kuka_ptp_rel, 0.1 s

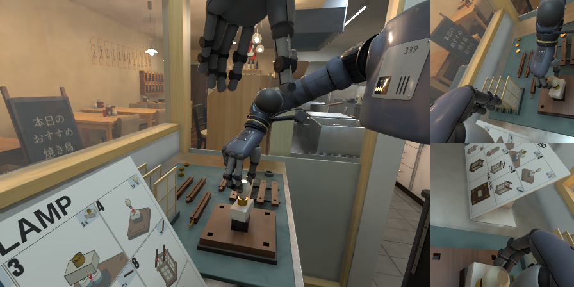R joints 56 32 -77 120 40 -68 38, 434 6 150, 0 1 -100, 68 73 1, 31, tips 14 22 124, 24 68 125, 6 69 125, -10 42 57, -22 41 52. L joints 62 60 -32 116 98 -90 -9, 451 230 387, 0 0 -100, -50 87 0, 96, tips 15 12 123, 21 -106 124, 4 -106 125, -13 -107 122, -28 -104 102. Torso joints 765. Base. Camera 482 520 380, 4 -97 -24, -100 -5 2

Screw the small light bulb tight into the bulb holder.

R: PTP_REL {A1 -0.70, A2 -0.59, A3 0.31, A4 0.42, A5 -2.20, A6 -1.92, A7 3.09}
R: GRIP(16.4)
